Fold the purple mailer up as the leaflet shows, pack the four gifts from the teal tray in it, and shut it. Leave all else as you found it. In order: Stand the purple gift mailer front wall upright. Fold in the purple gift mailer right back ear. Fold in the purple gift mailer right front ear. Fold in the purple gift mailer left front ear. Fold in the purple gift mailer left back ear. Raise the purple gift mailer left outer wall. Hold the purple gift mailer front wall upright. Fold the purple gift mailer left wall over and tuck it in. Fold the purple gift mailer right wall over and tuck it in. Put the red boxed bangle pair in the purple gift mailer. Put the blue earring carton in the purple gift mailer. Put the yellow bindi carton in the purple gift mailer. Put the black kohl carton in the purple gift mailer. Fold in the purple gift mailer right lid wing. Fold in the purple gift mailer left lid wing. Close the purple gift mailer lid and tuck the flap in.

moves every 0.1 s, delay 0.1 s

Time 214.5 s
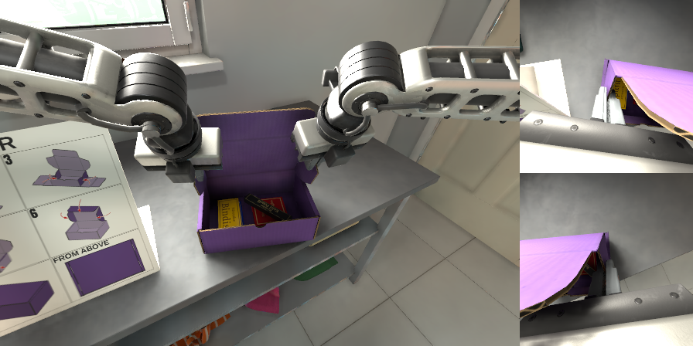C540 R525568340493589546597497522002e600519299 L471569332494588547599502510002e411498280 E491540

R495503497502513507500 L503501499502491496500
R499505497506506504500 L502504497505495498500
R501508498510502502500 L501507496509498500500
R501510500512500502500e505505497 L499509498511500502500e506498502
R500512504514499502500 L498511502513500503500e508501504
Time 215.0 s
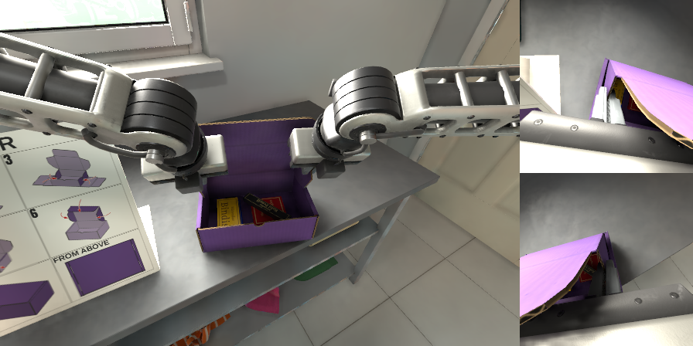C540 R524571339491581558599503512002e601521299 L472572331491581558598498518002e414498281 E491540

R499513508515499502500 L498512506514500503500e509507508
R499514512515499501500 L498513509515500502500e510510510
R499513514515499501500 L497513511514500502500
R499513514514499502500 L497512512514500503500
R498512514512499502500 L497511511512499503500
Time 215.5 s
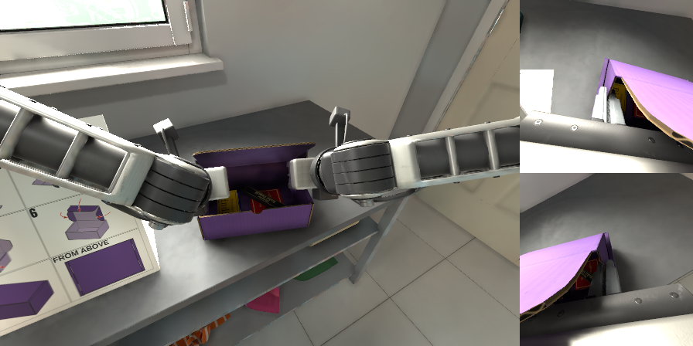C540 R523578344487562578599502515002e601529300 L471578336487562577598499517002e419503287 E491540

R498509512509499501500 L498508510509499501500
R499506510506500501500 L498505508506499501500
R499503506503500501500 L499501504503500500500
L500500501501500500500
hold
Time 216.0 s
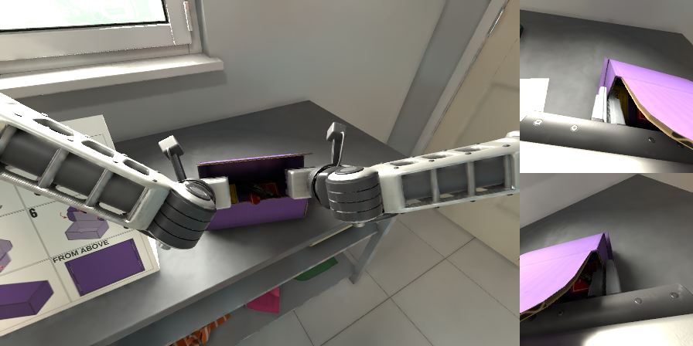C540 R522581348485553583599502517002e600532300 L470581339485554583598499518002e421507289 E491540

hold
R501500500500500500520
hold
hold
R499500500
R501495493
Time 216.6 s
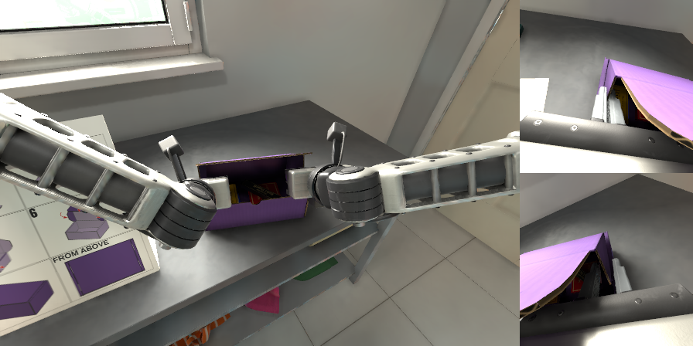C540 R523581348485553583599502517022e601532300 L470581339485554583598499518002e421507289 E491540

R503487480e505493497
R505483475e506491495 Le500500500
R507487481e505493494
R515491489497501499500
R530491496491501498500
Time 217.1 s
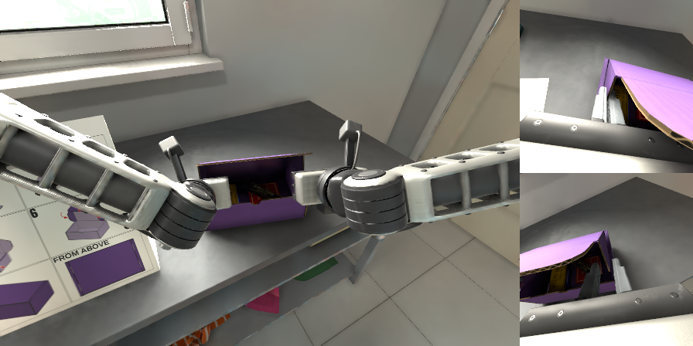C540 R525575339485554583599502517022e605529296 L470581339485554583598499518002e421507289 E491540

R539483498486500497500
R538468495483500497500
R524456495481500497511
R505450497481499497500
R483455504481499497524e474466523
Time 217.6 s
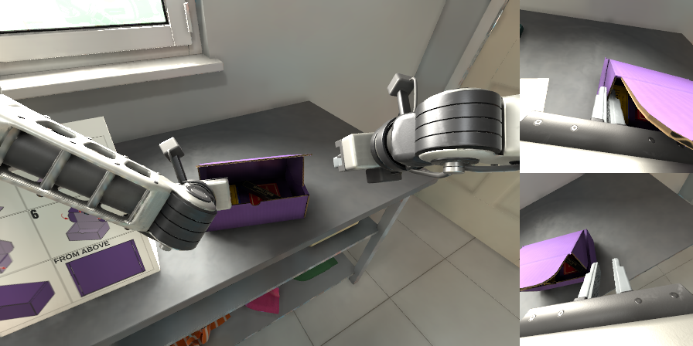C540 R542559337489576564599501516033e616519282 L470582339485554583598499518002e421507290 E491540

R464468511481500496500
R453485517481500496514
R449502520481500497500
R451519520481500497514
R456531519481500497500
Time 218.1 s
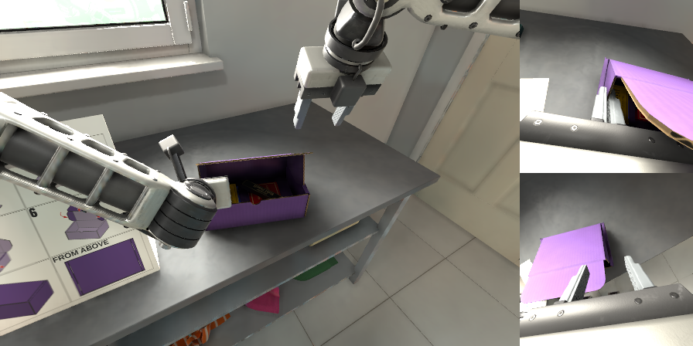C540 R520548345494594533599500516074e587507303 L470581339485554583598499518002e421507289 E491540

R466538515483500497500
R478541510486500498500
R489535505490500499500
R496523502
R500512500
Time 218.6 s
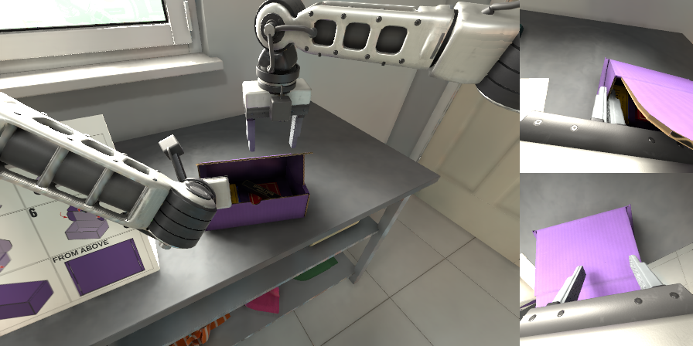C540 R506567350498600506599501517076e570515312 L470581339485554583598499518002e421507289 E491540

R501505500
hold
hold
L500499501501500499520
hold
hold
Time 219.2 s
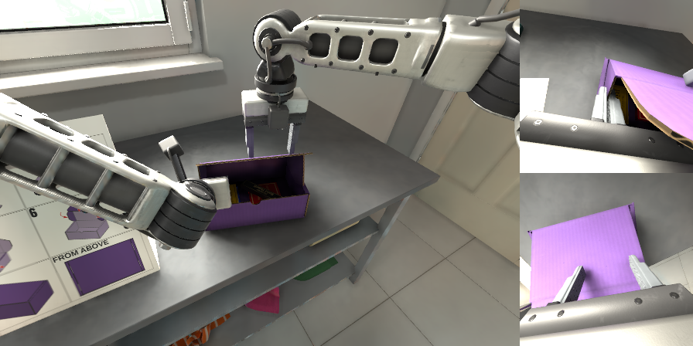C540 R506569351498600507599501517076e570515312 L470581339486554583598498518016e421507289 E491540

L500500499500500500500
hold
hold
hold
L502492488
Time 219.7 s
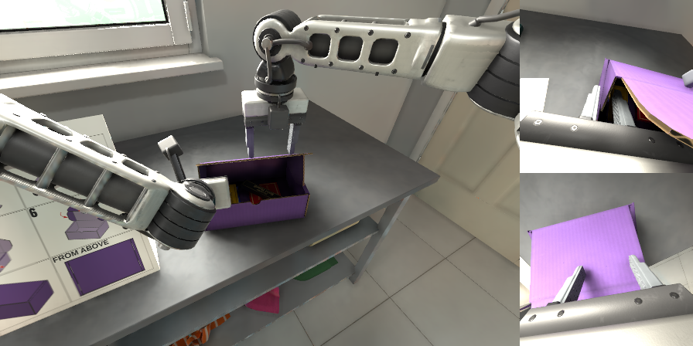C540 R506569351498600507599501517075e571515312 L470581339486554583598498518022e421507289 E491540

L504484476e502486495
L502483473e501484494
L496486477498500500492
L478490483489500499500
R501502499 L465492486479500497500
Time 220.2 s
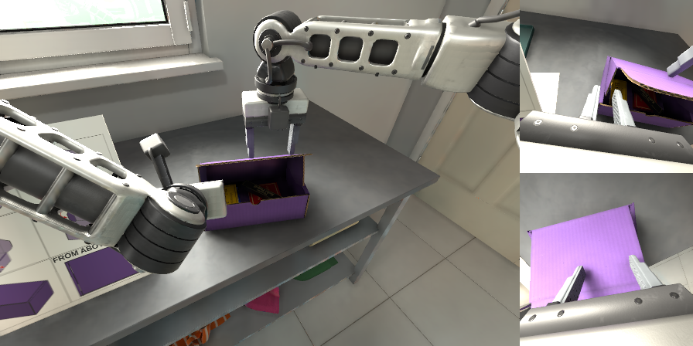C540 R506569351498600507599501517075e570515312 L467573327486560579598499518022e415499283 E491540

R501508495 L473486482473500496500e456478458
R502515491 L491478477472500495510e476477465
R502521490 L509475479472501495506
R502524491 L520479484473501496509
R502525493e503508501 L535490489474501496500
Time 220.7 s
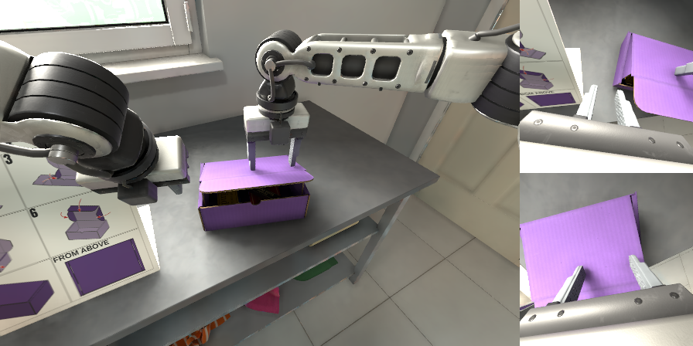C540 R507577347498600507599500517076e574519312 L464563317493591540598499518037e404490270 E491540

R501524495e501507501 L547504492476500496509
R501519497 L549518495479500497500
R501513499 L546529497482501497505
R500507500 L538538499486500497500
R500504500 L528540501490500498500
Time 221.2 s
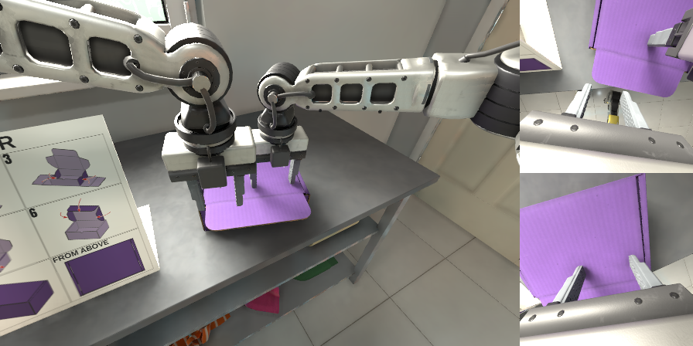C540 R508586345498600507599500517075e574522312 L488573314499600504599500517051e424499287 E491540

L514526501
L504509500
L500501500
R500501500500500500500
hold
hold
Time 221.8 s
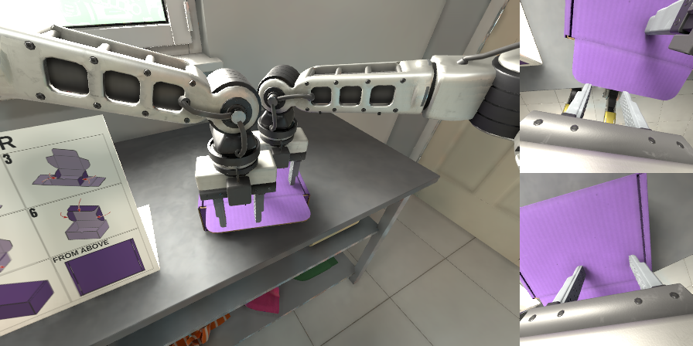C540 R508586345499600507599500517075e574522312 L492580315500600500599500517051e428503290 E491540

R500488503500500500495 L500509502
R499478509 L500517504
R489483527 L500513503
R477495544 L500505501
R474504547
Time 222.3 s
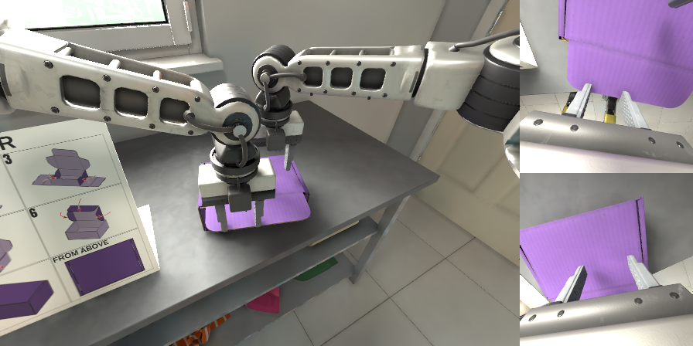C540 R503580356499600507599500517070e565521314 L492585316500600500599500517051e428506291 E491540

R477508540
R479510535
R485514524
R493518511
R499514504 L502510500
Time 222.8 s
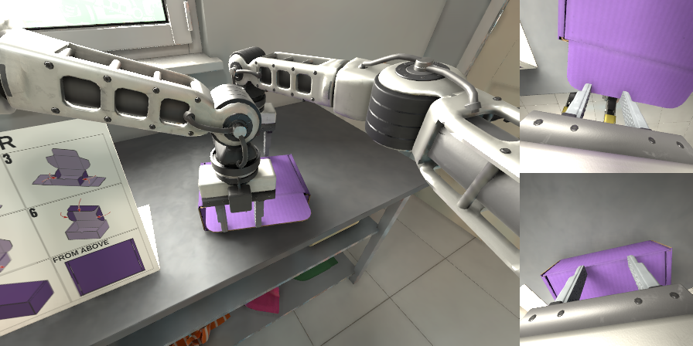C540 R494586371499600507599500517070e543528314 L492585316500600500599500517051e428506291 E491540

R500507501 L503523499
L504531498
L504534497e510513506
L503527499e508512505
L500515506e504509503
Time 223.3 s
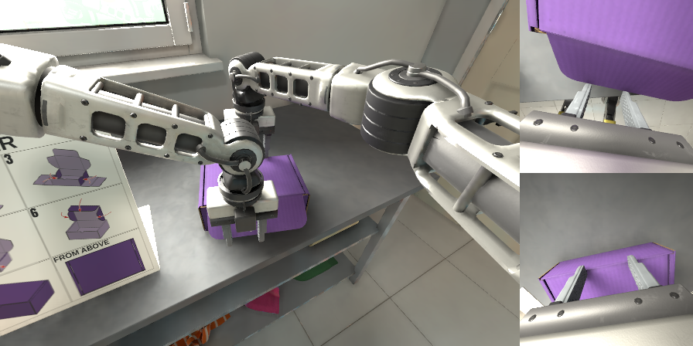C540 R494586372499600507599500517070e543528315 L494599315500600500599500517050e432512294 E491540

R500507501 L498501511503500501500
L497491514509500502500
R500506499 L497481517515500502500
R500506498 L497474522518499502500
R500506497 L496473525518499503500
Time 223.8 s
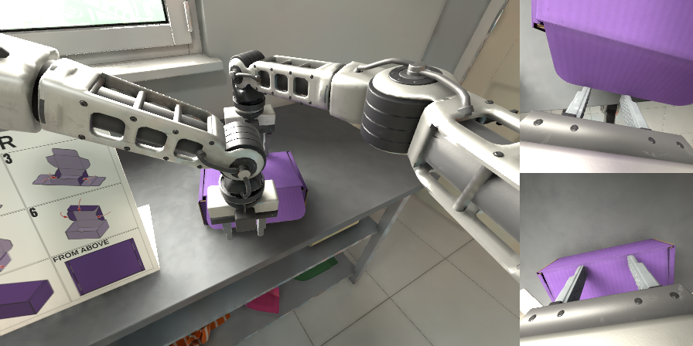C540 R494585373498600509599500516071e543527315 L493593320497598517599500516051e433506292 E491540

R500507496 L495476528517499503500
L495481529513499502500
R500511496 L495485530509499501500
L495491529
L495497526
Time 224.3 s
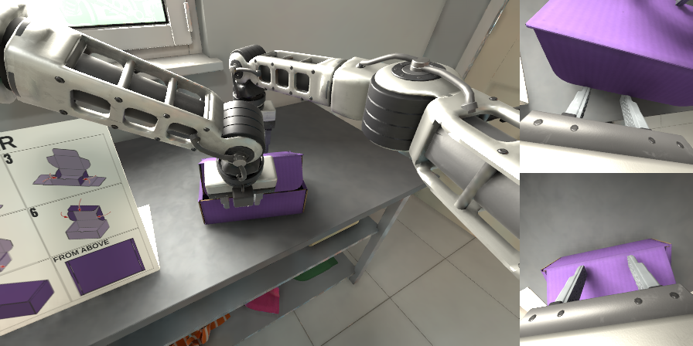C540 R494583373498600509599501516071e543526315 L491585333494593535599500516051e434501291 E491540

L497506517
R500517495 L498513506
L499511501
hold
hold
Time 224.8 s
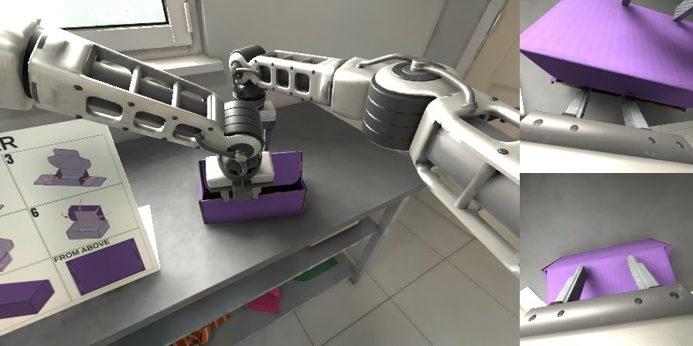C540 R494583373498600510599501516071e543527315 L490587337493593537599501516051e435503292 E491540

hold
R500515497 L499508501493500498500
R500514497 L500507501488501497500
R500513498 L500506501486501496500
R500512498 L500505501486501496500
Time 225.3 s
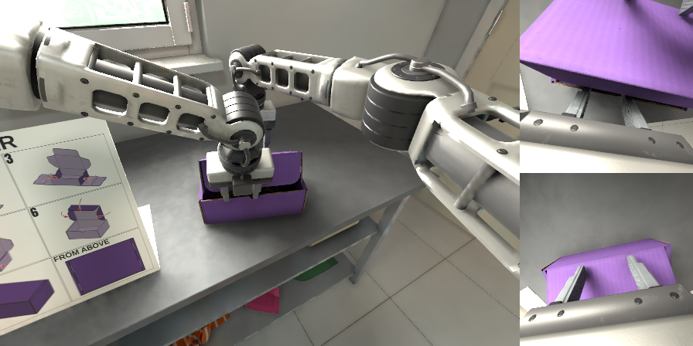C540 R494583373498600509599501516071e543526315 L490587337495597525599501515051e434506293 E491540

L500505501491500497500
hold
hold
R508499502498501499490
R517488506498501499474
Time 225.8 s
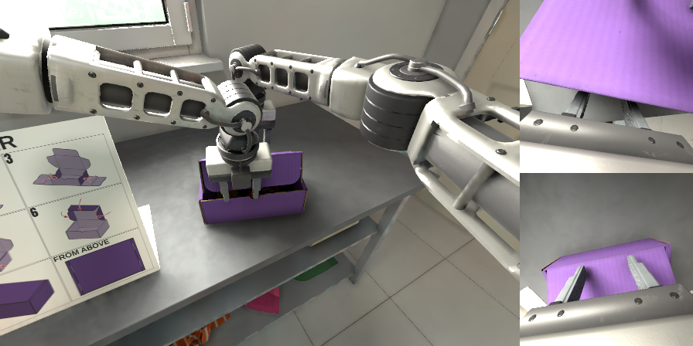C540 R495583373499600507599500516061e543526314 L490587336497598517599501515051e434508293 E491540

R532483508500501500500
R540486502500500500486
R531486486497500499500
R515483471494500499500
R506488469493500499500
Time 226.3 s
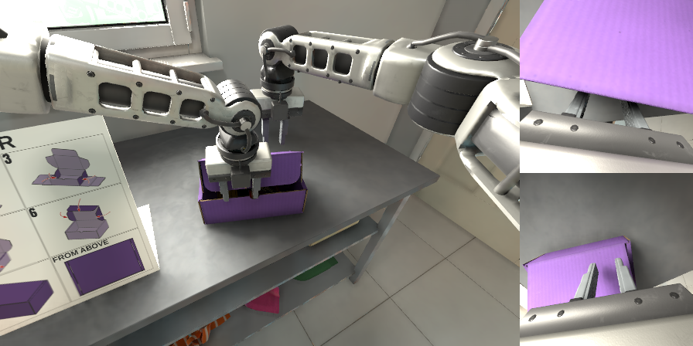C540 R510574368500600503599500515030e560520315 L490587336497598517599501515051e433508293 E491540

R503496475493500499500
R501505485
R501510494498500500500
R500512497
R500512497
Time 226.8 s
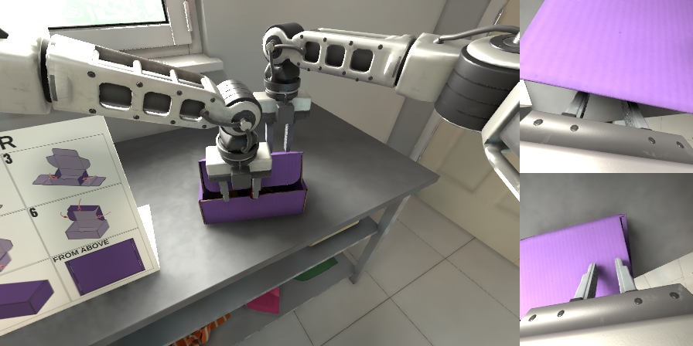C540 R511574361500600497599500515030e565520314 L490587336497598517599501515051e433508293 E491540

R500513497
R500511498
hold
R500503500
L499505502
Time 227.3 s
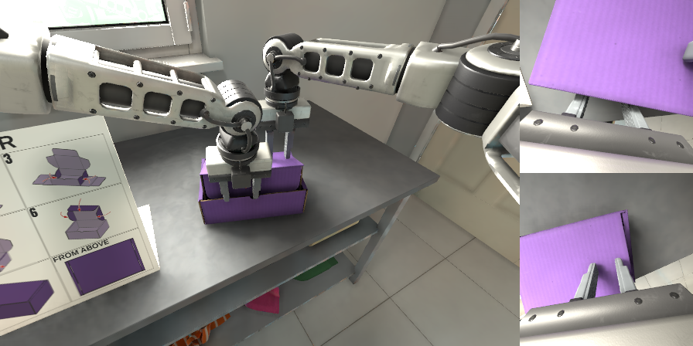C540 R511578360500600497599500515030e566522314 L490587336497599517599501515051e433508293 E491540

hold
L499504501
R499503501 L500500499
R499505501 L501496496
R499507499501500500500 L501491492503499500500
R500507498502500500500 L500486487506499500500
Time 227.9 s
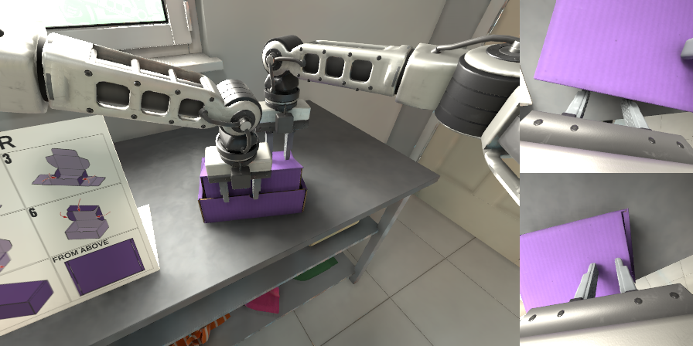C540 R511579359500600497599500515030e566522314 L490586335497598517599500515051e433506292 E491540

R500509497502500501500 L496482483507500501500e493476489
R500512497502499501500 L491480481507500501500e490474486
R500513497503500500500 L487480482506500501500e485477485
R500513498503500500500 L483482484504500501500e482482485
R500512499 L482484486e482486486
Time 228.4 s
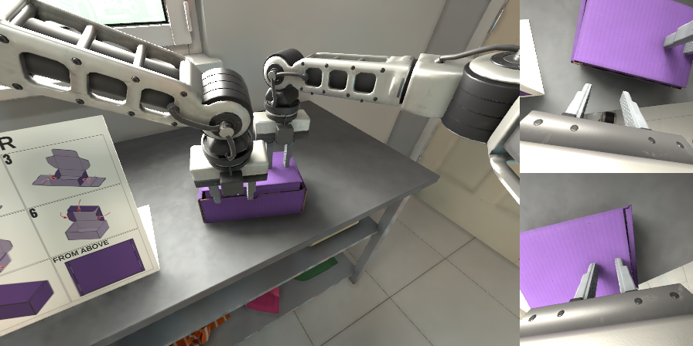C540 R511585358500600502599500515030e569525314 L486576325496595529599500515051e426494285 E491540

R500511500501500500500 L484487488
L491493493
hold
hold
L500500501500500500500
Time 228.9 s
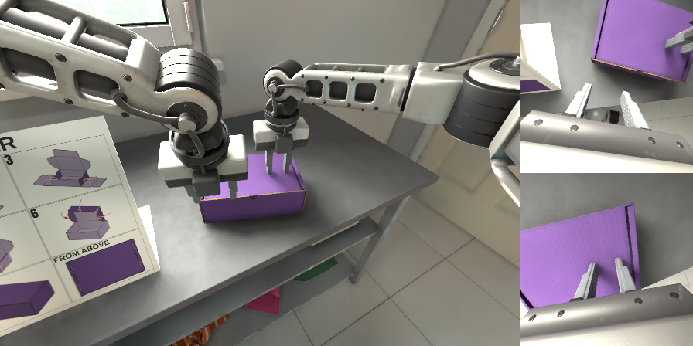C540 R511587358499600503599500516031e569525314 L481571321495595530599500516051e421491281 E491540

hold
R500496500 L500498501
R500483500 L500494500
R508472496500500500513 L491489493500500500509
R523469488e526482491 L474486482
R532471482500500500513e537483486 L463485474500500500513
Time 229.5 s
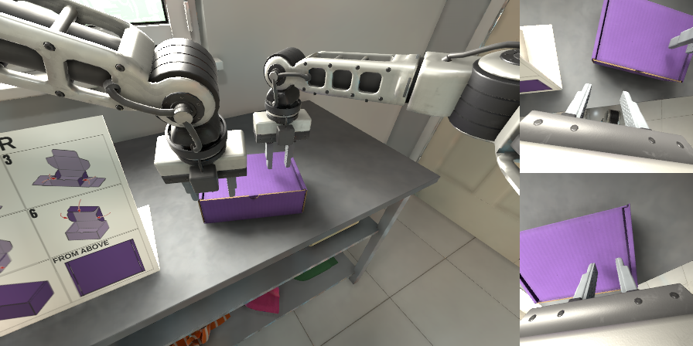C540 R514579356500600503599500516043e575520312 L478568319495595530599500515060e415489277 E491540

R535472480e537485484 L460486472
R535473480500500500513 L470490478
R535473480 L486496489
R527479485
R513490493 L500500500
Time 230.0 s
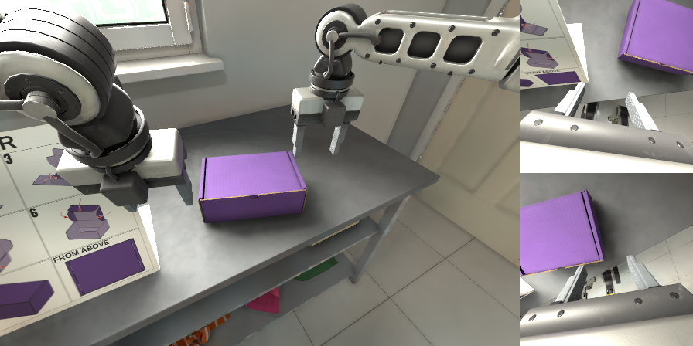C540 R533564346499600504599500515070e593514302 L463562309496595531599500515070e402488266 E491540

hold
hold
hold
hold
hold
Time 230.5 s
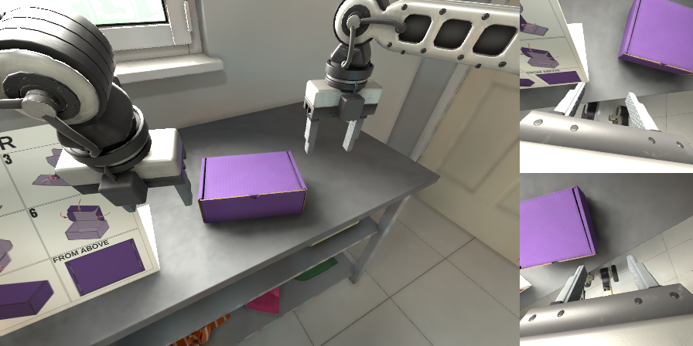C540 R534563345499600504599500516070e594514302 L463562309495595530599500515070e402488266 E491540

hold
hold
hold
hold
hold
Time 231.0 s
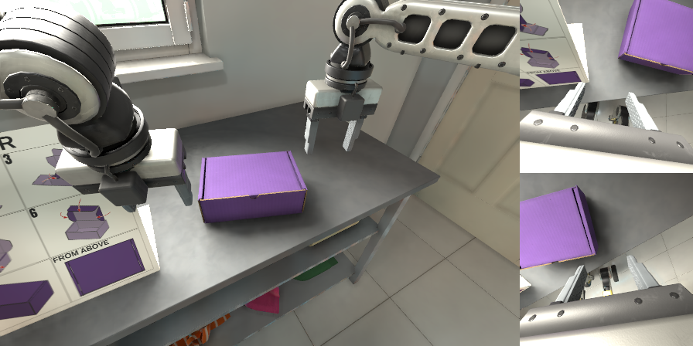C540 R534563345500600504599500516070e594514302 L463562309495595530599500515070e402488266 E491540

done
